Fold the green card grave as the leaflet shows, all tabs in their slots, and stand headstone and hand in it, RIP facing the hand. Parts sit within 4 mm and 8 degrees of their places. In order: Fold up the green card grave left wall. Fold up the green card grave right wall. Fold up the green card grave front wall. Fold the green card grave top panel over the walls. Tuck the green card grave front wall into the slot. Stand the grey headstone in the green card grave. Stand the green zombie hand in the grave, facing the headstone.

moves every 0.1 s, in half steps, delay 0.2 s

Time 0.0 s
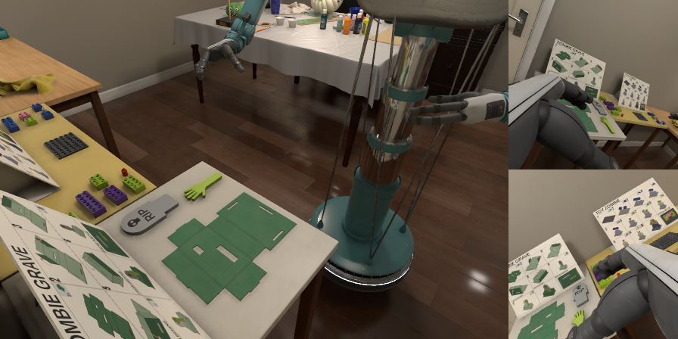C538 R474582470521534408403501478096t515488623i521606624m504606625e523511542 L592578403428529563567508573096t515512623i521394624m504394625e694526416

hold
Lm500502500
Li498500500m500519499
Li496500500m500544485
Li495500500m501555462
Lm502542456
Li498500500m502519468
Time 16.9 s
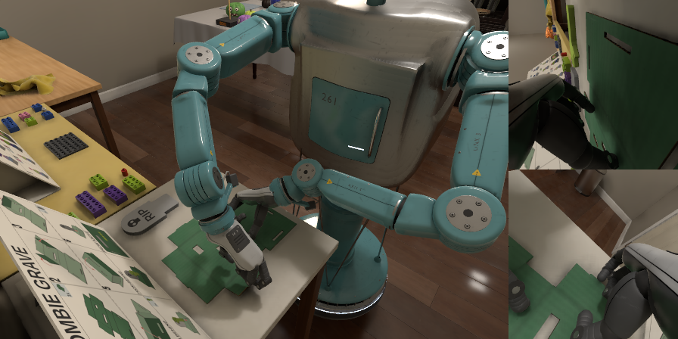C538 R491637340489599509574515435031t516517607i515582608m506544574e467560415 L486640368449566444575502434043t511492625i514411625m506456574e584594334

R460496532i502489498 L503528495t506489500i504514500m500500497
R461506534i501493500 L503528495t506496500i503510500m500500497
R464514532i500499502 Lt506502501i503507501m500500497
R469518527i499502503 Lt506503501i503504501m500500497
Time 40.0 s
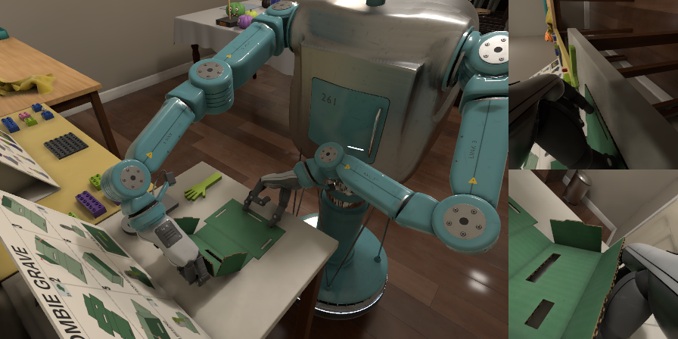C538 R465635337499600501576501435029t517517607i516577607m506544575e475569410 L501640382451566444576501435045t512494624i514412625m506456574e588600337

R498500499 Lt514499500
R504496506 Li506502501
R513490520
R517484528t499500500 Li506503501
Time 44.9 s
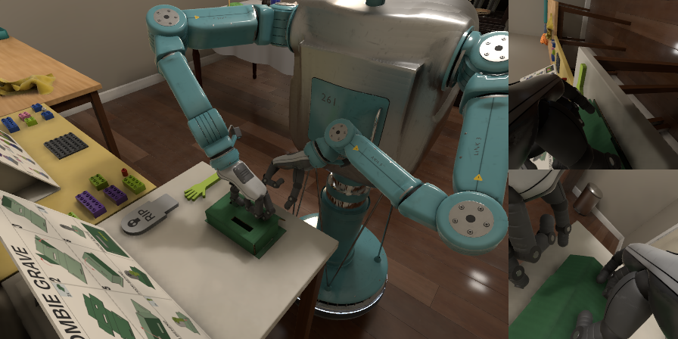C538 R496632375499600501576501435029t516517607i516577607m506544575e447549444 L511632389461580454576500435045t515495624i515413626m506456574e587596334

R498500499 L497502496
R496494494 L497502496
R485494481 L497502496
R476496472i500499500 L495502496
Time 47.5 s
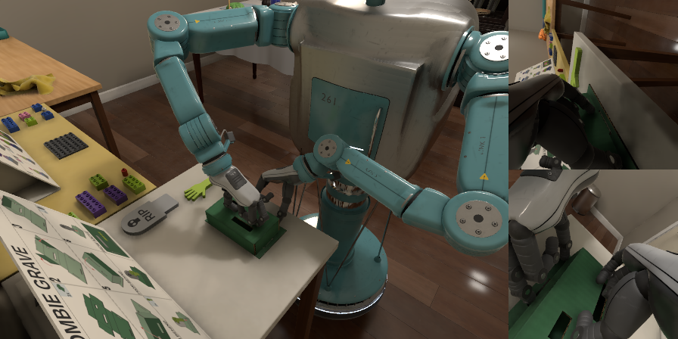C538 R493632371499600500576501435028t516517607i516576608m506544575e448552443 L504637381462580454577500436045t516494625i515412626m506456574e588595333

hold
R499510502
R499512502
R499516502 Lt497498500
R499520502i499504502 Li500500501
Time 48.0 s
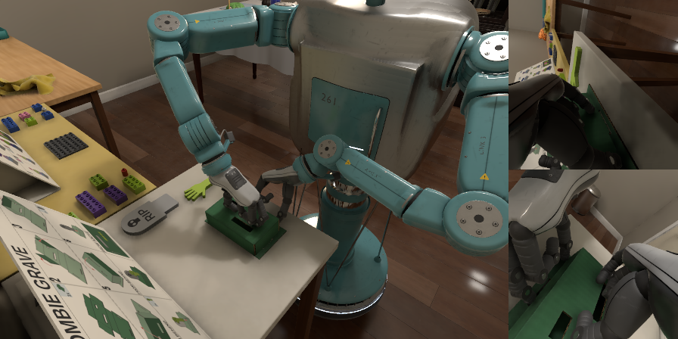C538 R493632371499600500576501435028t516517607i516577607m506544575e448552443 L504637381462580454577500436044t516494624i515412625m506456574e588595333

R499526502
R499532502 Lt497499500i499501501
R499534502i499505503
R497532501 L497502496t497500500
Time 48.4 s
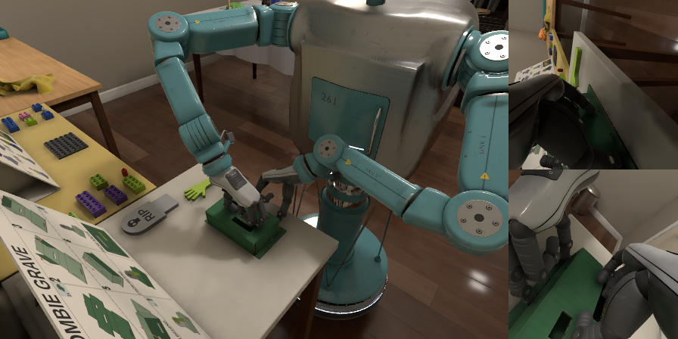C538 R493633371499600500576501435028t516517606i516576607m506544575e448553443 L504637382461580454577500436043t516493624i515412626m506456574e588595333

hold
Li500500499
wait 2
Ri498505504 Lt497501500
R497526501 L500498500t498501500e497494496
R497514501t499499501 L509490509e497494496
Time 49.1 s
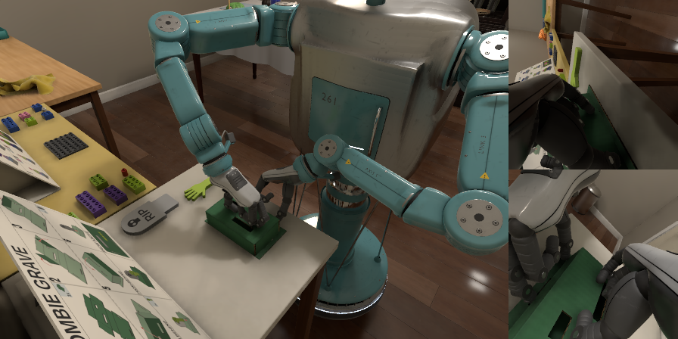C538 R493633371499600500576501435028t517517606i517577607m506544575e448553442 L504637382461580454577500436043t515493624i515413625m506456574e588595333

R497498501i498506504 L519476511t499501500
R497482501 L525454503t501501500
R500468500 L525442494
R500466500i500498499 L521446493
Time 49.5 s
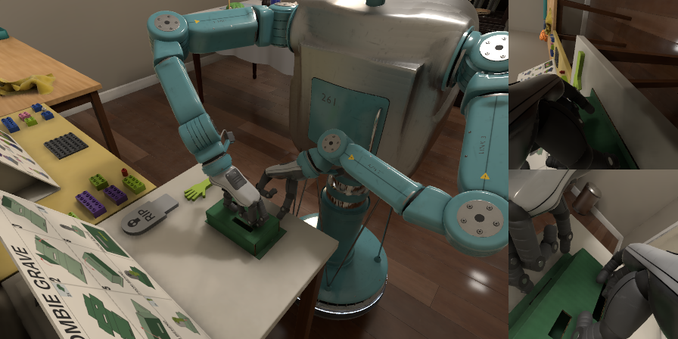C538 R493631371499600501576501435031t516516607i515581610m506544575e448551443 L508632383461580454577500436044t514494624i515413625m506456574e588593332

R500474500t501501499i501495497 L516462495t501500500
R500488500 L508482497
R500496500
hold
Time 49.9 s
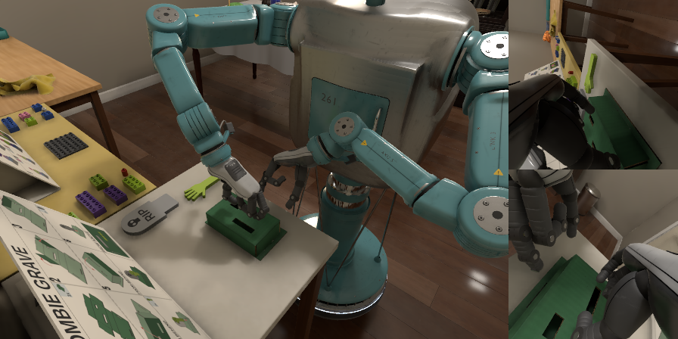C538 R493626371499600501576502435029t516517607i516578608m506544575e447548444 L511624382461580454576500436044t515494624i515413625m506456574e589589329

hold
hold
hold
R502500501
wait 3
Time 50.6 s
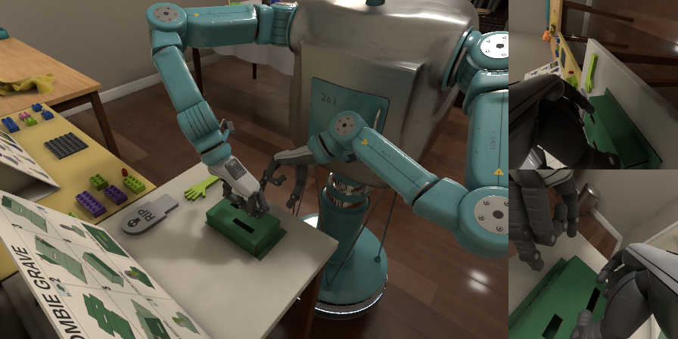C538 R493625371499600501576502435029t517517606i516577608m506544575e447548444 L511624382461580454576500436044t515494624i515413625m506456574e589589329

Rt500499503i500502504
Rt502493511i499509512
Rt501483516i499520516
Rt499475514i500521512
Rt499478506i501516504
Ri501507500
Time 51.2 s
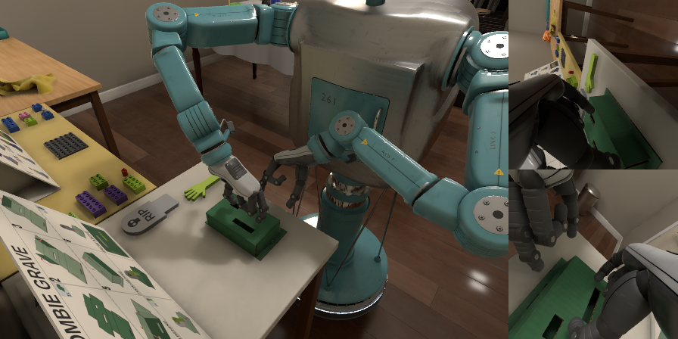C538 R493625371499600501576502435055t518501623i515598624m506544575e447548444 L511624382461580454576500436044t515494624i515413625m506456574e589589329

Rt498494499i500503499
hold
hold
hold
B499496504
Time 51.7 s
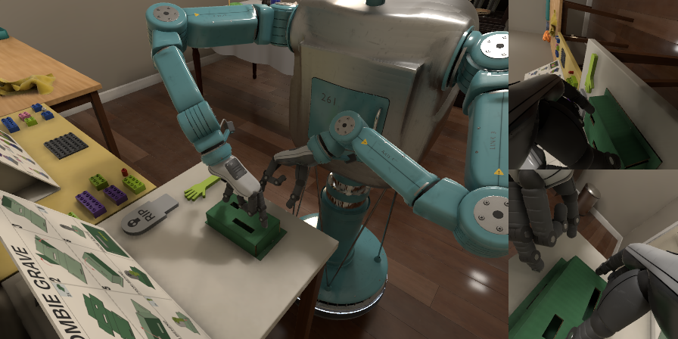C538 R493625371499600501576502435073t515487623i515605624m506544575e447548444 L511624382461580454576500436044t515494624i515413625m506456574e589589329

B496486514
B494474525
B492464535
B491454544
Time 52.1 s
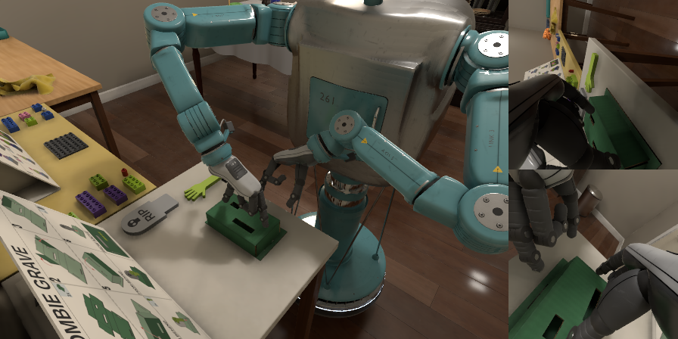C538 R493625372498600501579502438073t515487623i515606624m506544575e444548444 L511624384463580452579500439044t515494624i515413625m506456574e590589334

B490446553
B489441558
B488438561
B488436562
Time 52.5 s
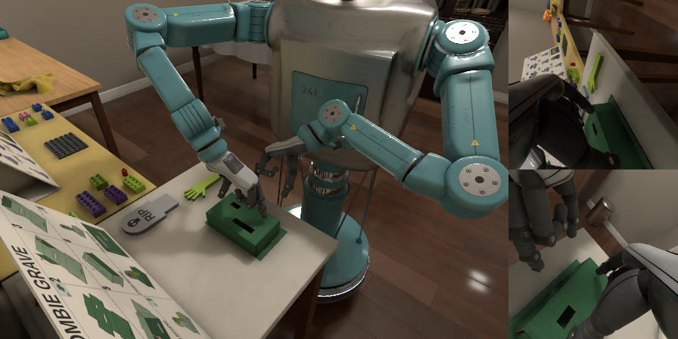C538 R490625378498600501587502451073t515487623i515606624m506544575e432548441 L506624392471580447587500451044t515494624i515413625m506456574e593589355

B489437562
B490440559
B490446554
B491453547
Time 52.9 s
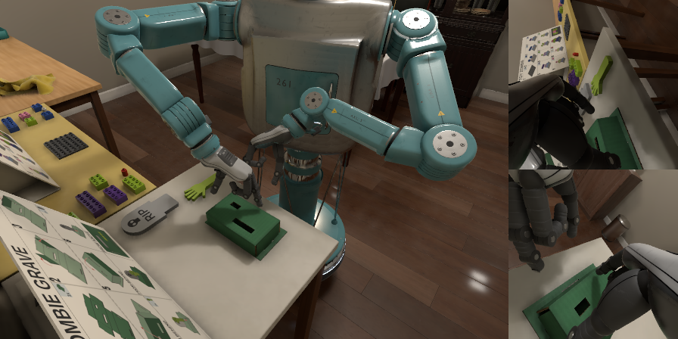C538 R487625384498600500595502468073t515487623i515606624m506544575e418548435 L500624401481580443595500468044t515494624i515413625m506456574e592589380

R500500500 B492461538
B494471528
B496483517
hold
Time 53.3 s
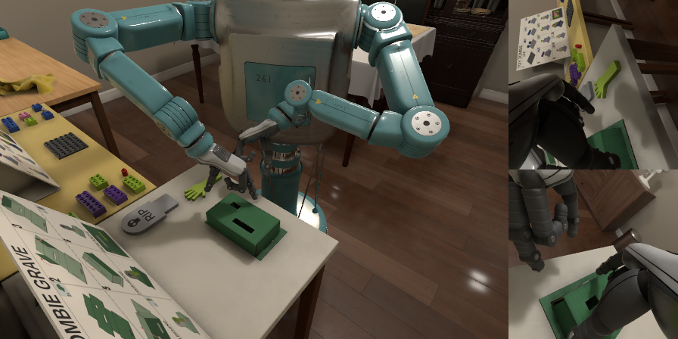C538 R483625387498600500598502480073t515487623i515606624m506544575e409548429 L494624405488580441598500480044t515494624i515413625m506456574e588589396

hold
hold
hold
hold
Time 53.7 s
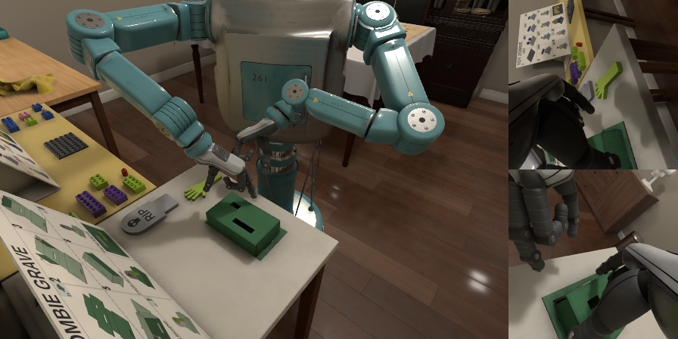C538 R484625387498600500598502481073t515487623i515606624m506544575e408548429 L495624405489580441598500481044t515494624i515413625m506456574e588589397

hold
Rt500503501 L502500499
R492498498502502499500t500507502i500496502 L503498491507496503500
R482496498503504498500 L506498481513492505500
R474496494505506497500 L511498470519486506500
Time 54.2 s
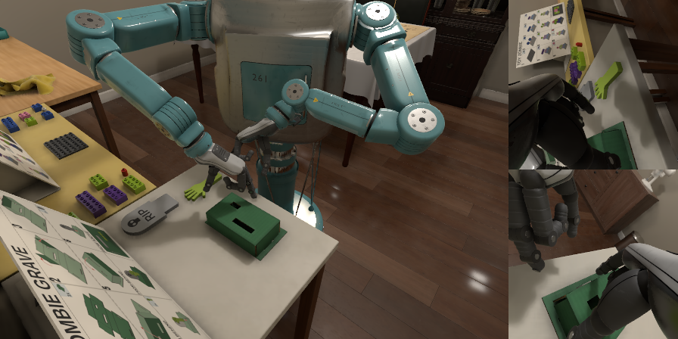C538 R484625387498600500598502481071t515489623i515606624m506544575e408548429 L495624405489580441598500481044t515494624i515413625m506456574e589589398

R468496493507508495500i500498500 L514498461523484509500
R464494493508510497500t500507501i500494501m500500498 L517498457528482510500
R458494492509512496500t500499500i500501500m500499500 L518498456530480511500
R455492492509512496500t500505501i500498500m500500499 L517496454530480511500
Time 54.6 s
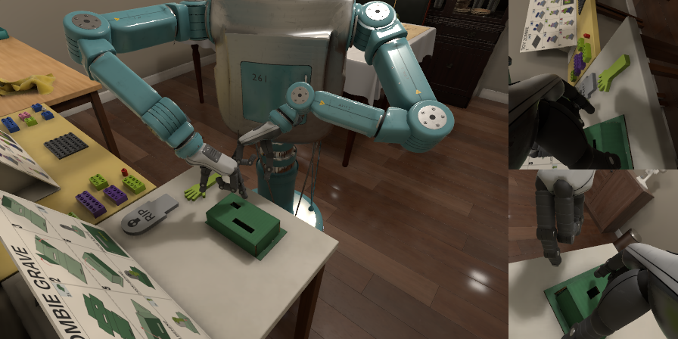C538 R478624386501600504597500476062t515494625i515598626m506544575e404550433 L497623399490587452599507492044t515494624i515413625m506456574e596587398

R453492491509512496500t500510501i500494501m500500497 L517498454530482511500
R454492490509512496500t500515502i500488502m500500497 L517498454530482511500
R454494490508510494500t500512501i500492501m500500497 L520498455528480510500
R453494491508512494500t500489498i500513497m500500503 L520498455528480510500
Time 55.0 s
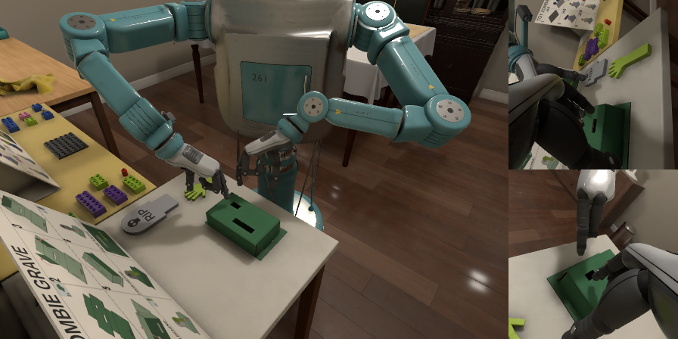C538 R468623385505599511595499467049t515503626i516589628m506544572e400551437 L501623390488595471599515508044t515494624i515413625m506456574e603585400

R453496491511512495500t500489498i500514497m500500503 L518498456530480511500
R453496491511512495500t500496499i500505499m500500501 L517498454530480511500
R453500491509512496500t500494499i500505499m500500501 L517498454530480511500
R453504491509512496500 L520500455528482510500
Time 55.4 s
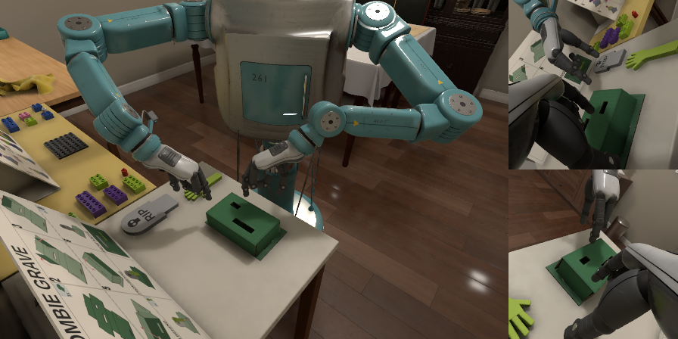C538 R459621383510598517591498460056t515499625i515596626m506543573e397553441 L504623382483598490595519526044t515494624i515413625m506456574e608583401

R453504491509512496500t500494499 L520500455528482510500
R452506490509512496500 L520500455528480510500e510490500
R453510491509512496500 L520498455528480512500e507492500
R455512492511512495500 L520500455528480512500
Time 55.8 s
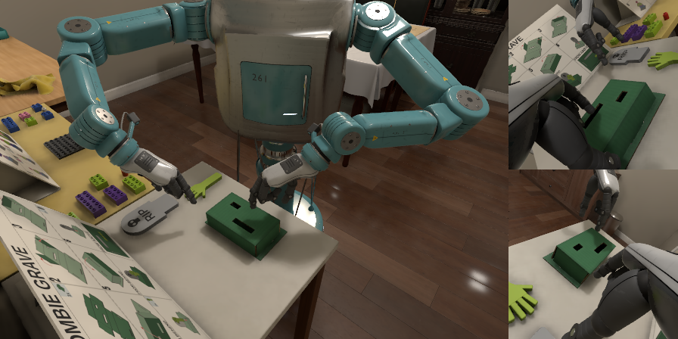C538 R449622381515596522587498451061t515495625i515599626m506543574e395555443 L508623373476597508589518543044t515494624i515413625m506456574e610581401

R454510490508512494500 L518500456530480511500
R453510491508512494500 L518500456528480510500
R453510491509512496500 L518502456528480510500
R457512493509510496500 L519502458530480511500
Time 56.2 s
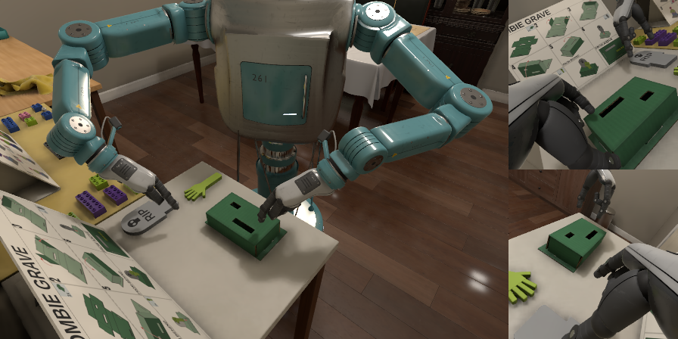C538 R440624380521594527583498444062t515494625i515599626m506543574e395558444 L512622364466591524580514559044t515494624i515413625m506456574e610581401

R461512493508510497500 L519502458530482511500
R467508494508508497500 L519502458527482511500
R472506495506508498500 L517502461525484507500
R478506496503506498500 L512502472519488506500
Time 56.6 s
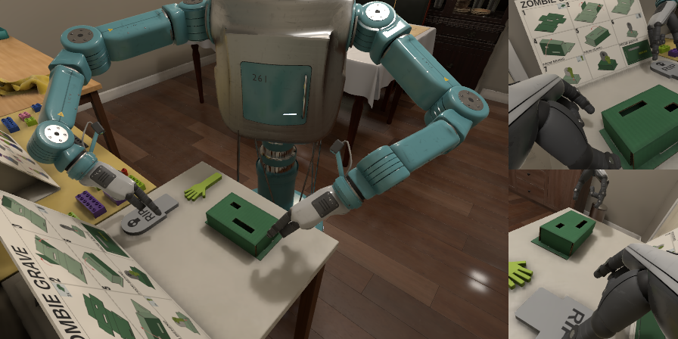C538 R431626378526591531578499437062t515494625i515599626m506543574e396560442 L515622356455581537570506571044t515494624i515413625m506456574e609583401

R481504496503504498500 L509500482512490504500
hold
R497502499 L502498496501498502500
hold
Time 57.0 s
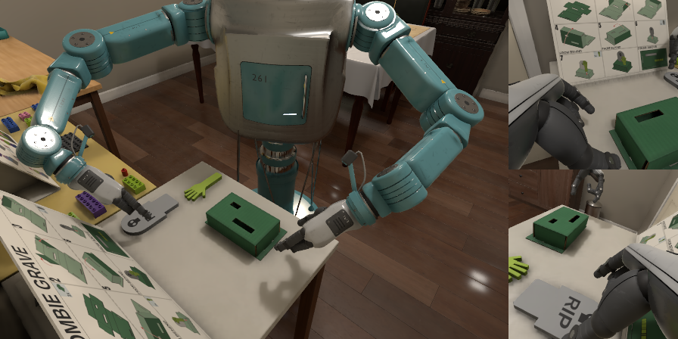C538 R426627378529590533576500435062t515494625i515599626m506543574e397561442 L517622351449574542563500577044t515494624i515413625m506456574e607583401

L500500500500500500500
hold
R504510502
R508526509500502500500
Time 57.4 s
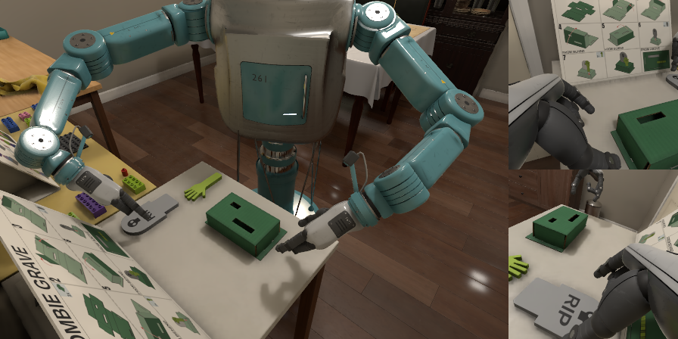C538 R426627378529590533576500435062t515494625i515599626m506543574e397561442 L518622350448574542563500577044t515494624i515413625m506456574e607583401

R512542514
R513548515
R513546515
R511538512
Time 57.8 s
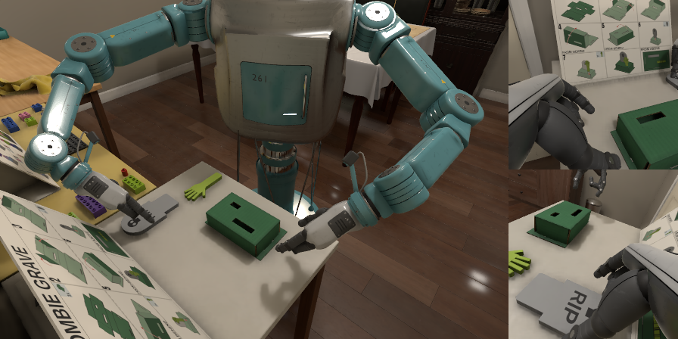C538 R428635380529590533575500434062t515494625i515599626m506543574e397565443 L518622350448574542563500577044t515494624i515413625m506456574e607583401

R507524507
hold
R500502500
hold
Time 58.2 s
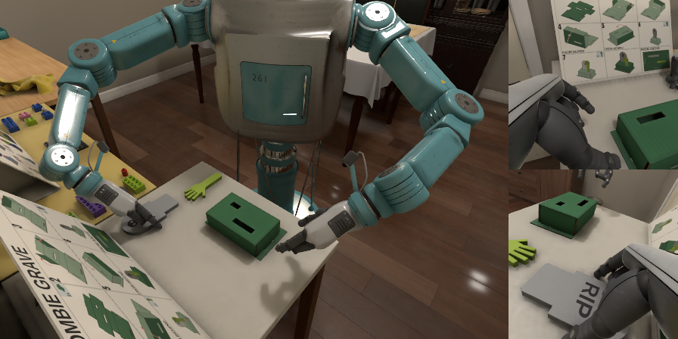C538 R430640382529590533575500434062t515494624i515599626m506543574e397567443 L518622350448574542563500577044t515494624i515413625m506456574e607583401

hold
Rt500505501i500497501
Rt500515502i500487502m500500498
Rt501526502i501475503m500500497
Rt501532500i501471501m500500497
R501500502498500501500t500527499i501475500m500500497
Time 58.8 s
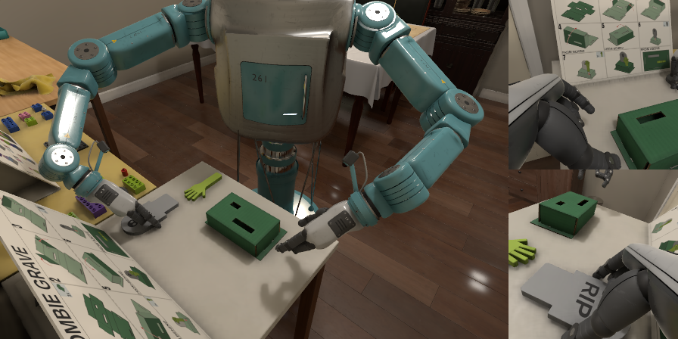C538 R430640382529590533575500434049t516503626i516590628m506544572e397567443 L518622350448574542563500577044t515494624i515413625m506456574e607583401

R506478501495500506500m500500497
R510454500487500509500m500500497
R518436497477502509500i501475499m500500497
R523438499471504503500m500500497 L500500500
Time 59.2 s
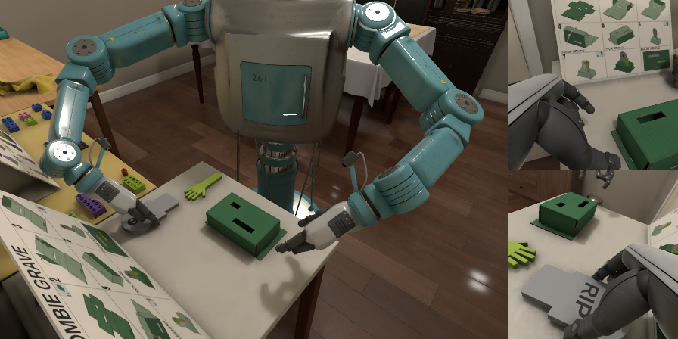C538 R431635381525592529575500434047t515504626i516589628m506544569e394563446 L518622350448574542563500577044t515494624i515413625m506456574e607583401

R528448498466504497500
R532460497465504492500m500500497
R534464496464506491500
R537466497464508491500
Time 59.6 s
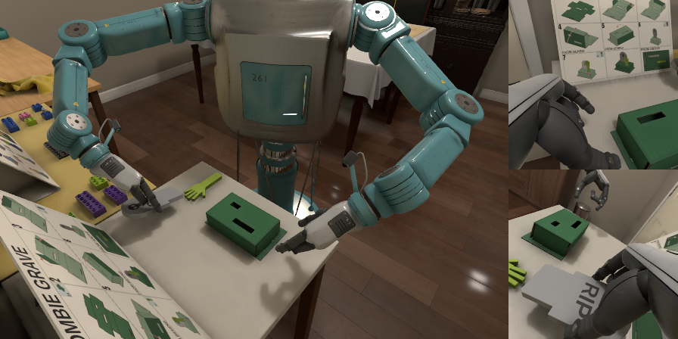C538 R437624380526596506573484434047t515504626i515589628m506544565e388558456 L518622350448574542563500577044t515494624i515413625m506456574e607583401

R538466496463510492500m500501498
R543468495464512493500
R549464493464516498500
R555464491467516501500
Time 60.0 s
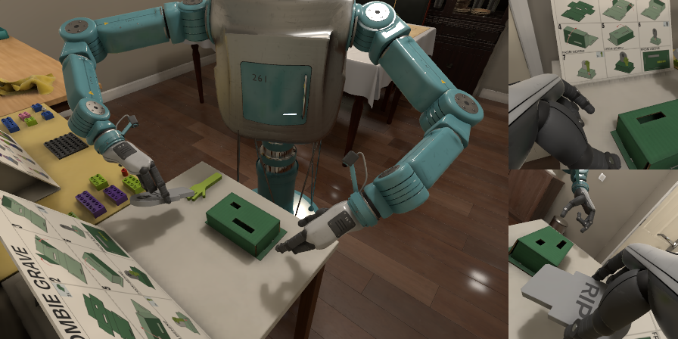C538 R445617378531593479567463436048t515504626i515589628m506544563e386559464 L518622350448574542563500577044t515494624i515413625m506456574e607583401

R553466492473512504500
R546474493479510505500e519408450
R536476492481510508500e526416450
R536482492482510512500e536430443
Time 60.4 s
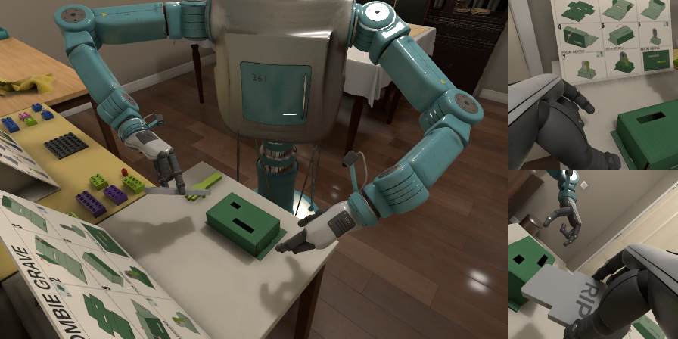C538 R456610376526587458562452438048t515504626i515589628m506545563e387546459 L518622350448574542563500577044t515494624i515413625m506456574e607583401

R549482490482510520500e549432430
R557484487483512529500e565438421 Le502500499
R559488486485510535500e570448422
R555494489486506536500e580460425
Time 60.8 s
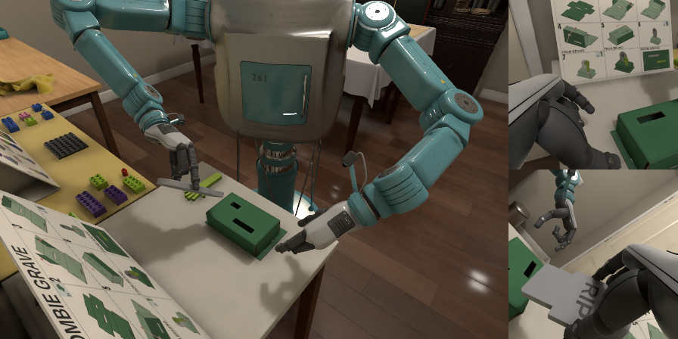C538 R465606373511583446564452440048t515504626i515589628m506545563e397532445 L517622350448574542563500577044t515494624i515413625m506456574e607583401

R552498491486504536500e579470431 Le502500499
R549502490489504537500e577480439
R546496490489504537500e577482447
R544504494492504537500e575494451
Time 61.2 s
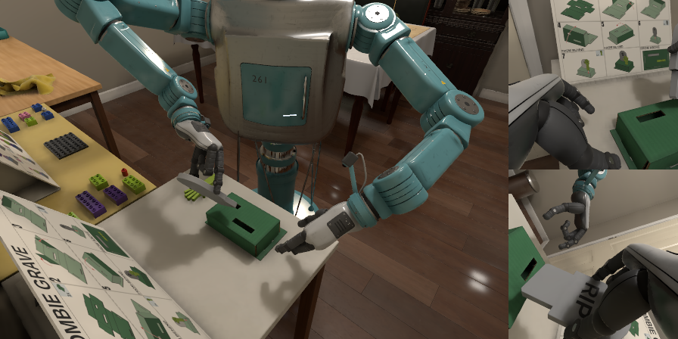C538 R475605370487577438573465441048t516504626i515589628m506545563e413525431 L517621350448574542563500577044t515494624i515413625m506456574e607583401

R542506490492504537500e576504455
R542504490492506537500e574506459
R539504493491506536500e576514462
R539504493491506536500e577520467
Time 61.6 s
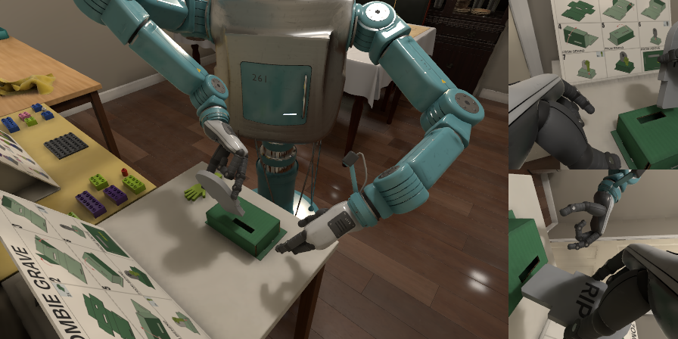C538 R483606369465567434578482440048t516504626i515589628m506545563e429525421 L517622350448574542563500577044t515494624i515413625m506456574e607583401

R538506491491506536500e569530469
R538510491491506533500e564538473
R534520493490504524500e549552476
R525520495490502517500e536550482
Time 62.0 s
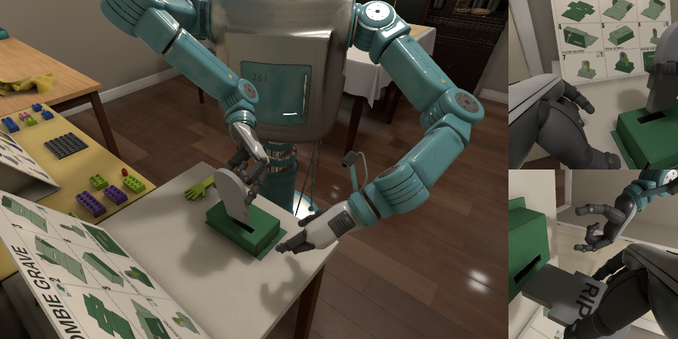C538 R490607367447551432578498437048t516504626i515589628m506545563e443531415 L518622350448574542563500577044t515494624i515413625m506456574e607583401

R513514498e513532491
R504502499497500502500e503510498
hold
hold
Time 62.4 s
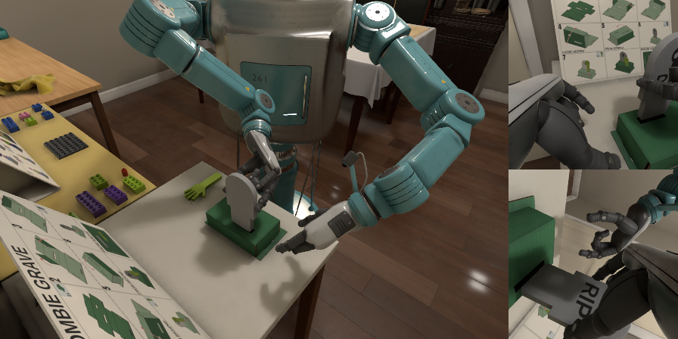C538 R493609366443544431577500436048t516504626i515589628m506545563e448538412 L518622350448574542563500577044t515494624i515413625m506456574e607583401

hold
R499504503
R499506506501500497500t502525499e487516499
R501510504e482524498
R498510501e484524499
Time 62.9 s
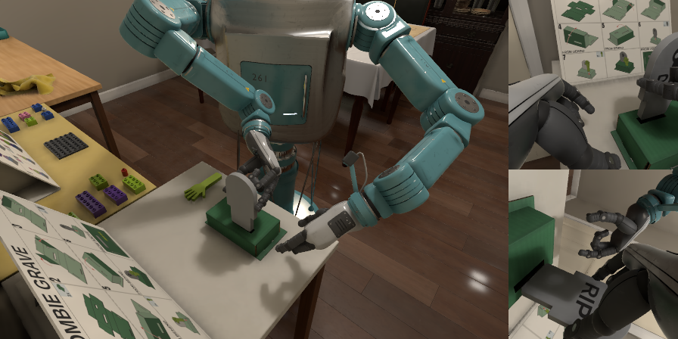C538 R493610367443544431577500437048t516504626i515589628m506545563e447539412 L518622350448574542563500577044t515494624i515413625m506456574e607583401

R500512500e492522498
R500510500e492524498
R500512500e492524498
R500512500e493524500
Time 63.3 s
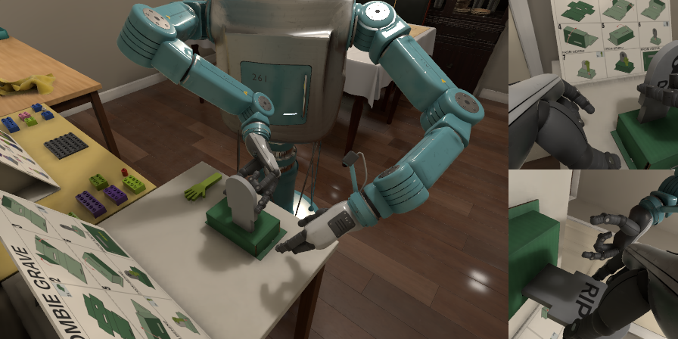C538 R493612367443544431577500437048t517504626i515589628m506545563e445544412 L518622350448574542563500577044t515494624i515413625m506456574e607583401

R501510502e493524500
R501510502e496526501
R500514500e496526501
R500512500e494526502
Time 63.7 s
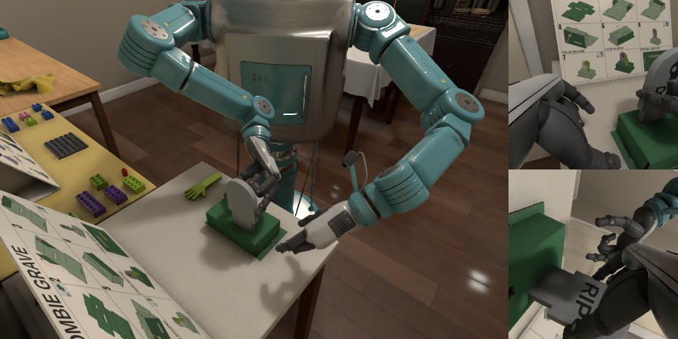C538 R493615367443544431577500436048t517504626i515589628m506545563e443549412 L518622350448574542563500577044t515494624i515413625m506456574e607583401

R501512502e494526502
R501512502e494526502
R500512500498500501500e494526502
R501512502e495526503
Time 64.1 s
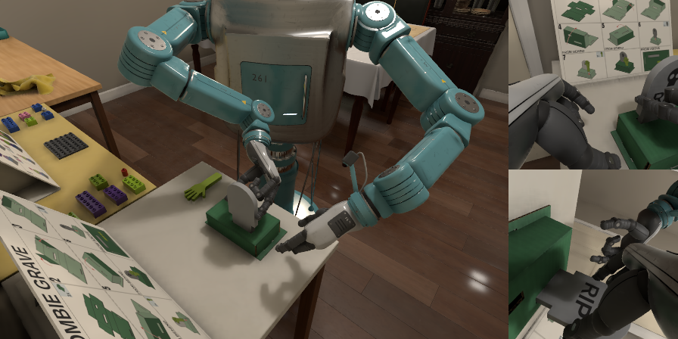C538 R493617367443544431577500436048t517504626i515589628m506545563e441554412 L518622350448574542563500577044t515494624i515413625m506456574e607583401

R501510502e495524503
R501512502e493524505
R500512500e493524505
R500512500t500525499e493522505
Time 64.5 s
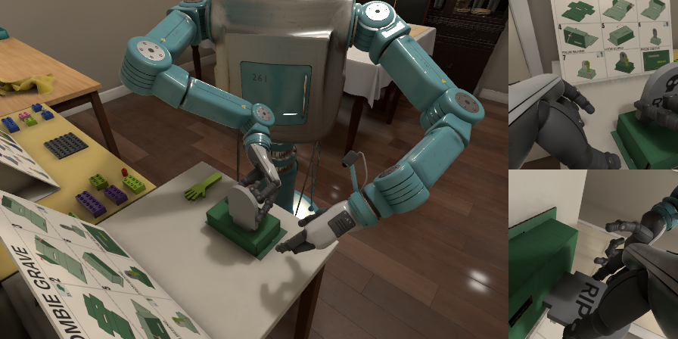C538 R494620367443544430577500436048t517504626i515589628m506545563e440560413 L518622350448574542563500577044t515494624i515413625m506456574e607583401

R500512500e493524505
R500512500e493522505
R500508500e495516503
R500500500 L500500500
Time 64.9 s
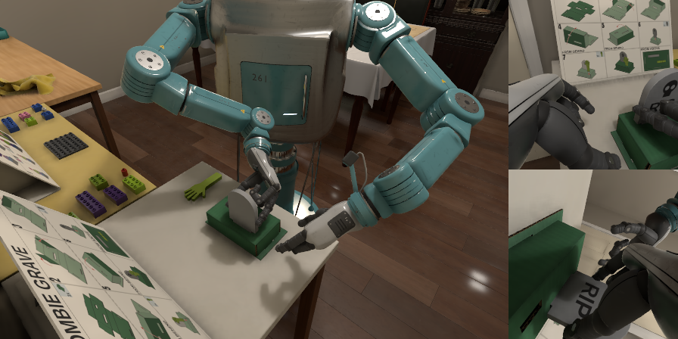C538 R494622367443543430577499436048t515504626i515589628m506545563e439564414 L517622350448574542563500577044t515494624i515413625m506456574e607583401

hold
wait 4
Rt502524499i502477500
Rt501511501i501489501
Rt500499500i499500500
